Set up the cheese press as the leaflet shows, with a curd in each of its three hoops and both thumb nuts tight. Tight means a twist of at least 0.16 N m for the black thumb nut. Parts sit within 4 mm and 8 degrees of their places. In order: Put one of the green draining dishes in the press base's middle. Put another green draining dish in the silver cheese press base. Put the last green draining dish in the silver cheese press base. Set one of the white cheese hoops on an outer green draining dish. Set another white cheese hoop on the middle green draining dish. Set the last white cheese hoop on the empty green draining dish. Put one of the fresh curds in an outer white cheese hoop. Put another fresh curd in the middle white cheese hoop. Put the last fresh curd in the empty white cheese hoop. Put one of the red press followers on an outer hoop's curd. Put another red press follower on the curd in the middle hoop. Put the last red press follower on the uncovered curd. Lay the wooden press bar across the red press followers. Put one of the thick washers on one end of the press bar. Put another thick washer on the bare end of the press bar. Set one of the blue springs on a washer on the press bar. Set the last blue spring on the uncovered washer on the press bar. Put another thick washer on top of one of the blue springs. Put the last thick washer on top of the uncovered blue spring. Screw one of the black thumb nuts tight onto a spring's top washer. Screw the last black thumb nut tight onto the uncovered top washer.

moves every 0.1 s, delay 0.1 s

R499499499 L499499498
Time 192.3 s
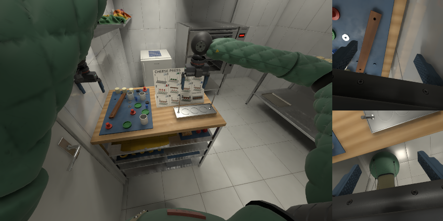C543 R539585385500600500600500510110e653547335 L385602401500600500400500490110e467477334 E494543

Le492504505
R499498498 Le484497502
Le478493500
Le483498501
hold
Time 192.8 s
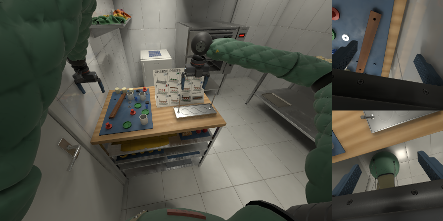C543 R539585385500600500600500510110e653547335 L384602401500600499401500490110e462473332 E494543

hold
hold
hold
L499499499
hold
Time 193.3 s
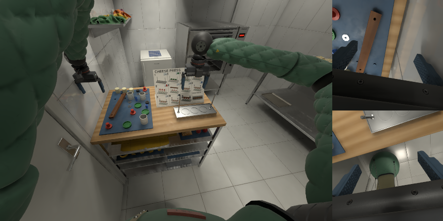C543 R539584385500600500600500510110e653547335 L385602401500600499401500490110e460472331 E494543

B500496500
B499489500
B498481499
B498473499
B497466499
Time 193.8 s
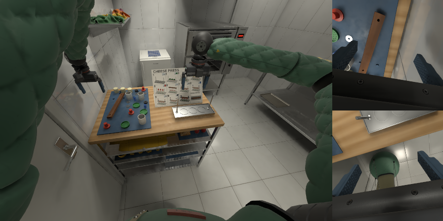C543 R540584385500600500600500510110e654547335 L386602401500600499401500490110e461471331 E494543

B496461498
B496456498
B496452498
B496450498
B496447497
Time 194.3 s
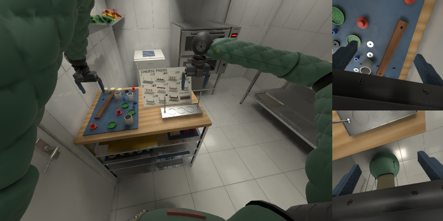C543 R540584385500600500600500510110e651547335 L385602401500600499401500490110e458471331 E494543

B496446497
B496448497
B495450497
B496452498
B496456498
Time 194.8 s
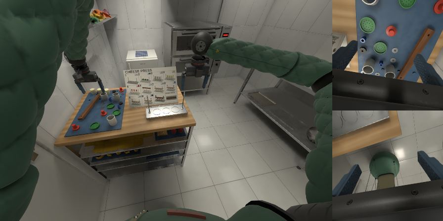C543 R539585385500600500600500510110e650547335 L384602401500600499400500490110e457472331 E494543

B497461498
B497468499
B498476499
B498482499
B499490499
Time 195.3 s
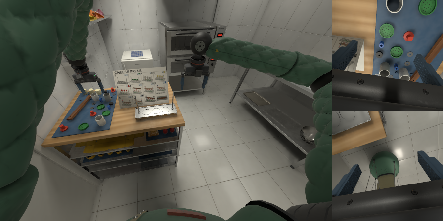C543 R538584385500600500600500510110e651547336 L384602401500600499401500490110e457472331 E494543

hold
hold
hold
hold
hold
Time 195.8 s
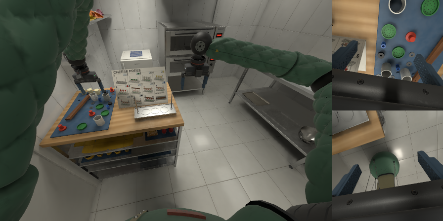C543 R539584385500600500600500510110e653547336 L384602401500600499401500490110e460472331 E494543

hold
L498498499500501500500
L494498502499503501500
L489496505497505502500
L485493509495508503500
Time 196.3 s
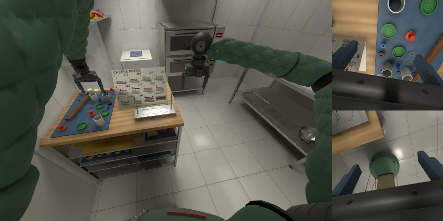C543 R539584385500600500600500510110e653547335 L383602402499600498400499493110e460472332 E494543

L480489511493511504500
L476486513491513505500
L472482515490514506500e489526519
L468478517487516508500e488529520
L465474518485517510500e488533522
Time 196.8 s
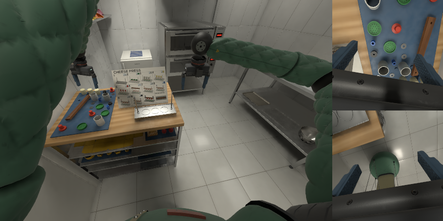C543 R539584385500600500600500510110e653547335 L372595409488598484402491516110e458479337 E494543

L464470518483517512500e490538523
L464465519481516514500e489540522
L465459520479516516500e487542523
L468454521478514517500e486543522
L474451521478512518500e486544521
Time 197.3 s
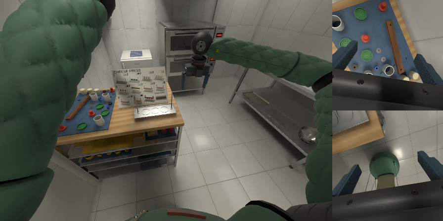C543 R539584385500600500600500510110e654547335 L354577420458582460415481549110e454493345 E494543

L480450522478511519500e485546520
L488449523479509520500e484546518
L496449523480507521500e484546517
L505451522482505521500e484546517
L512455521484503520500e482545514
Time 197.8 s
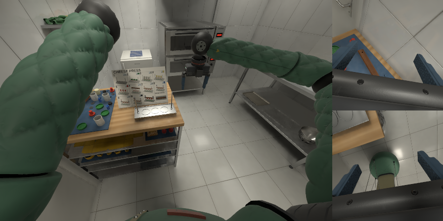C543 R539584385500600500600500510110e654547335 L347551433429543445432477570110e450509352 E494543

L517462518486502518500e481542513
L519466516488501517500e480540510
L520473512490501515500e481537511
L519479509492500513500e480534507
L516484506494500510500
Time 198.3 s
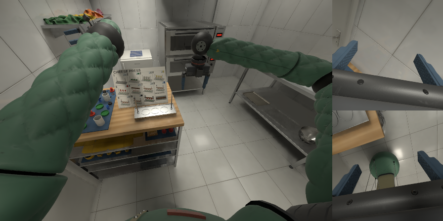C543 R539584385500600500600500510110e654547334 L357533443420508441441474577110e449522356 E494543

L511489503496500507500
L506494500
hold
hold
L500488495499499506500
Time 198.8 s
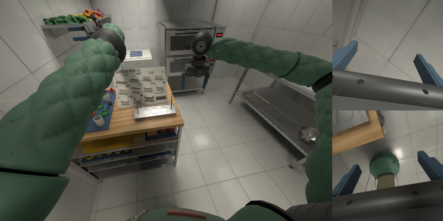C543 R539584385500600500600500510110e653547334 L361530445419498441443473578110e450526357 E494543

L502476495497499512500
L506464497494499519500
L509456499492499524500e479525504
L513453502491500525500
L516450504490501526500
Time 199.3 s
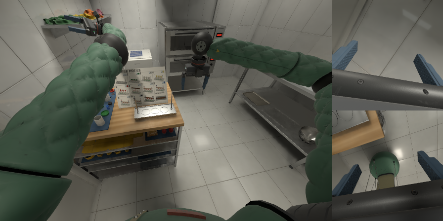C543 R539584385500600500600500510110e653547334 L364514445425470441452464580110e451529357 E494543

L521452507489501526500
L526452511487501527500
L529455514486501526500e477520504
L531459515486501525500e477517504
L534462516485500525500e477517505
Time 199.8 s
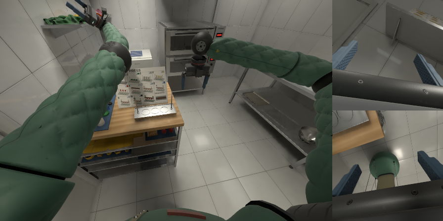C543 R539584385500600500600500510110e653547334 L377490452448429453470464588110e452535358 E494543

L538466519484498525500e476518503
L542470521484497525500
L542475521485496524500
L542483521485495524500
L544485522485494524500
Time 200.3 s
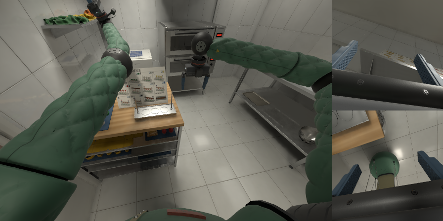C543 R539585385500600500600500510110e653547335 L398474464486404475479478595110e452541359 E494543

L546492522486493524500
L548496522486492525500e476507503
L546503520488491525500
L543506518490491525500
L542511517491491526500
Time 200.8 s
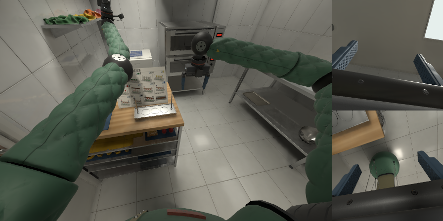C543 R539584385500600500600500510110e653547334 L423472476530405498472490596110e451546359 E494543

L540516515493491526500
L538522512495491527500
Re497503502 L536525509497492528500e473499501
L533529507498493527500
L531531506499493528500
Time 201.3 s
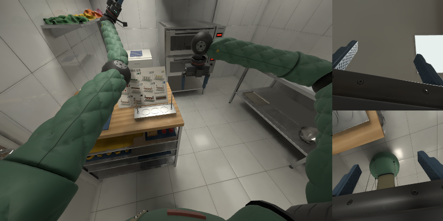C543 R539584385500600500600500510110e654547334 L444483485569429514464483592110e448552359 E494543

L526535506499494528500
L520537505499494528500
L515540505499495528500
L512540505500495527500e474490501
L506541504500496527500e475486500
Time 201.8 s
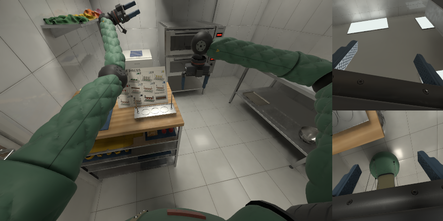C543 R539584385500600500600500510110e653547334 L457503489593471524467467588110e443557360 E494543

L505543503500496528500
L498543503500496528500
L493544503500496529500
L486541502500497528500
L483541501499497528500
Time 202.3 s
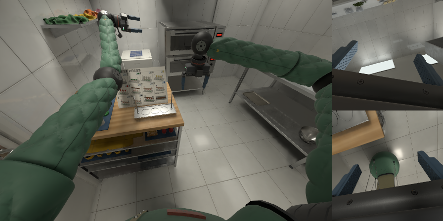C543 R539584385500600500600500510110e654547334 L457526493593519530482453586110e437559360 E494543

L478539500499497528500
L475537499499498528500
L470535498499498528500e471484499
L467533497499498527500e473484497
L461531496499498528500e473480499
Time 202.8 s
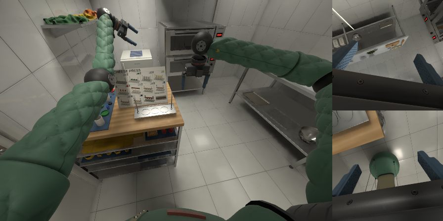C543 R539584385500600500600500510110e654547334 L445547494571563533503450587110e427560359 E494543

L459525495499499528500e476475499
Re496504504 L455521494498499527500e478473497
L455517493498499527500
L453514493498499528500
L453508493497500527500e489468499
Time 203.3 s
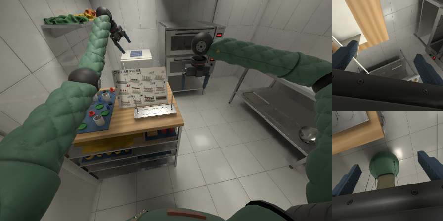C543 R539584385500600500600500510110e654547334 L423560493530590532524460588110e413559357 E494543

L450505491497500528500e486465498
L446500490497499527500e490466498
L449495489496500527500e499467498
L451492489496500526500e504470500
L462490491497500521500e511475503
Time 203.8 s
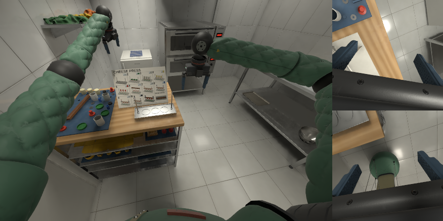C543 R540584385500600500600500510110e654547334 L397562489482595526539483590110e400550354 E494543

L473492493498499516500e515480504
L486495495499500509500
hold
hold
L500499497
hold
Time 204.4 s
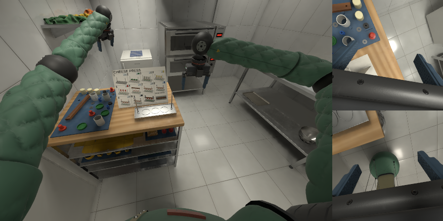C543 R540584385500600500600500510110e654547334 L387560488464590523541493591110e396545352 E494543

Le521488507
Le518483505
Le517479505
Le518481505
Le520482506
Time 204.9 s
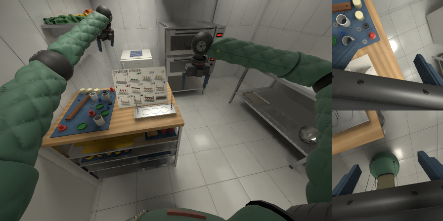C543 R540584385500600500600500510110e654547334 L387560488464590523541493591110e394541351 E494543

Le522484506
Le523485507
Le523488507
Le524489508
Le525489508
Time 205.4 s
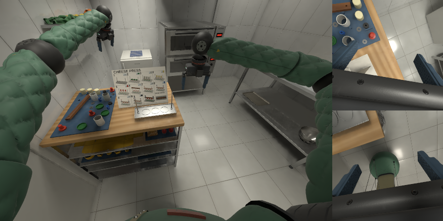C543 R540584385500600500600500510110e654547334 L387560488464590523541493591110e392532349 E494543

Le526490508
Le527492509
Le528496510
Le528497510
hold
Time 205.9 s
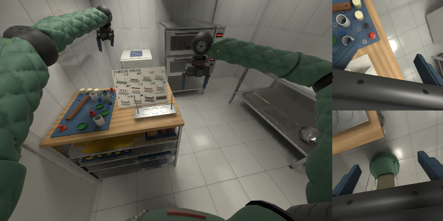C543 R540584385500600500600500510110e654547334 L387560488464590523541493591110e393523348 E494543

hold
hold
hold
hold
hold
B501499500
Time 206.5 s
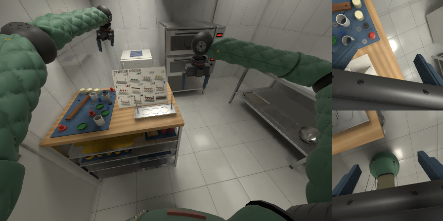C543 R540584385500600500600500510110e654547334 L387560488464590523541493591110e393521347 E494543

B504497500
B506495500
B508494500
B511493500
B513491500
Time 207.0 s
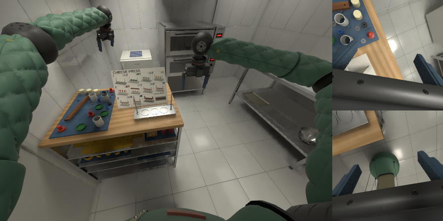C543 R540584385500600500600500510110e654547335 L387560489464590523541493591110e394522348 E494543

B515490500
B517488500
B519487500
B520486500
B522485500
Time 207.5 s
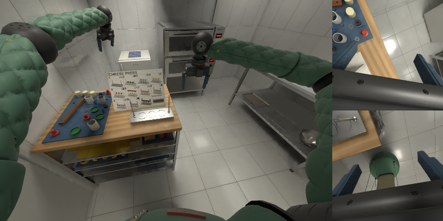C543 R540584385500600500600500510110e654547335 L387560488464590523541493591110e394521348 E494543

B523484500
B525483500
B525483500
B526483500
B526482500
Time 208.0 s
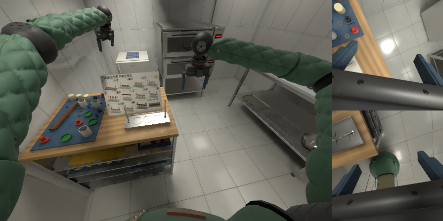C543 R540584385500600500600500510110e654547334 L387560488464590523541493591110e394521348 E494543

B526482500
B527482500
L499498496 B527482500
B526482500
B524483500
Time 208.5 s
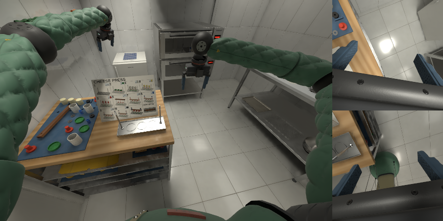C543 R540584385500600500600500510110e654547334 L387559488464590523541493591110e393521348 E494543

B524484500
B523485500
B522485500
B519487500
B518488500
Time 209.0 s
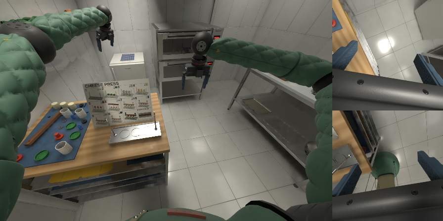C543 R540584385500600500600500510110e654547334 L387560488464590523541493591110e393521347 E494543

B516489500
B515489500
B513491500
B511493500
B508495500
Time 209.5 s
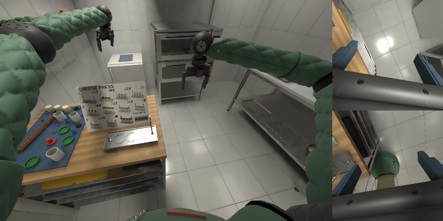C543 R540584384500600500600500510110e654547334 L387560488464590523541493591110e392521347 E494543

B505496500
B503498500
hold
hold
hold
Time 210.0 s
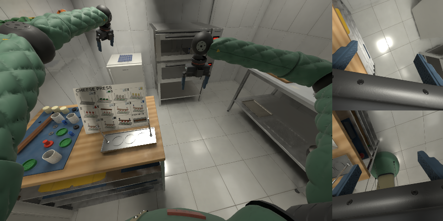C543 R539584384500600500600500510110e654547334 L387559488464590523541493591110e392521347 E494543

hold
E501500
E516497
E544492
E579485
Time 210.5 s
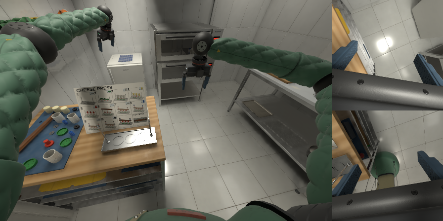C543 R541584384500600500600500509110e655547332 L390560489465590524542493590110e394521349 E495543

E609480
E627477
E628477
E613480
E582485
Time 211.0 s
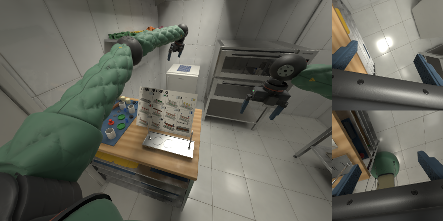C537 R614586341500600500590500457110e686549239 L537562509482590539582493556110e470523385 E526537

hold
hold
hold
hold
hold
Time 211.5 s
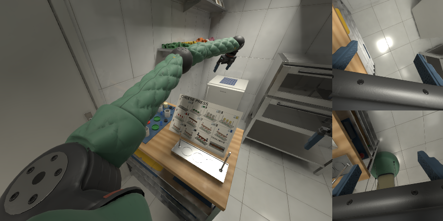C534 R641588305500600500574500433110e682550186 L614563487493590542595493531110e515524387 E542534

hold
hold
L486501493499500500500
L473504487498501499500
L458506482497501499500
L452507477496501499500
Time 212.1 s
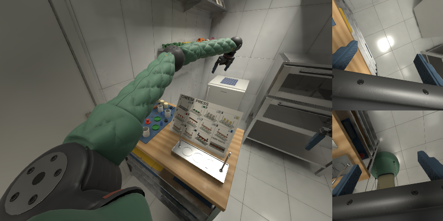C534 R641588304499600500574500433110e681550186 L608565483494591541595493530110e505523391 E542534

L449509474495502499500
L450509473495502499500
L450510473495501499500
L452509474495501500500
L450509474495502500500e455507505
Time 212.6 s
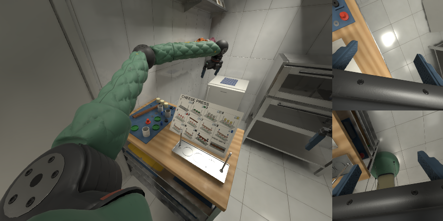C534 R642587304500600500574500433110e682551186 L583570470496594535596493528110e470523400 E542534

L450509473495502500500e454507502
L449509473494501499500e456509501
L449509473494501500500
L449508473495501500500
L450509472495501500500
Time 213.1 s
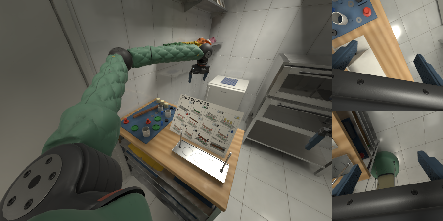C534 R642588305500600500574500433110e683551186 L557575457498596527596495526110e441526400 E542534

L451509473495502500500
L452508473495502500500e459513492
L451508472495501500500e457511489
R500499498 L450508472495501500500e458514488
L451508473495502500500e460515487
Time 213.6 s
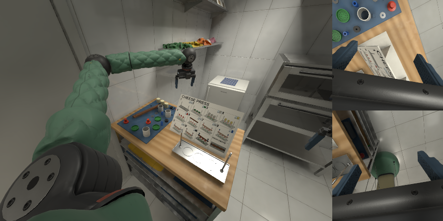C534 R642588305500600500574500433110e683551186 L532581443499598520597496524110e413532395 E542534

L451509473495502500500e461515485
L451509473495501500500e461516483
L450509472495501500500e461518481
L451508472495501500500e461518479
L451509472495501500500e462518477
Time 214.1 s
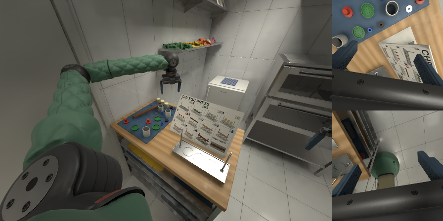C534 R643588305500600500574500433110e683551186 L506586430500599512598497522110e388542385 E542534

L453513474496502500500
L454519475496502500500
L463530479495501500500
L473539483495501501500
L484547489496501501500
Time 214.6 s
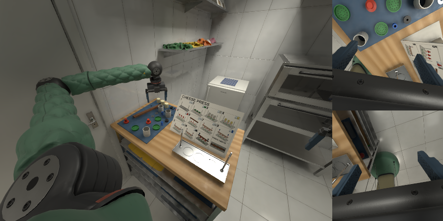C534 R643587305500600500574500433110e684551187 L484598419501600504598498520110e368553371 E542534

L493552494497501500464
L499553497498501500500
L500553498
L500551498
L499547498
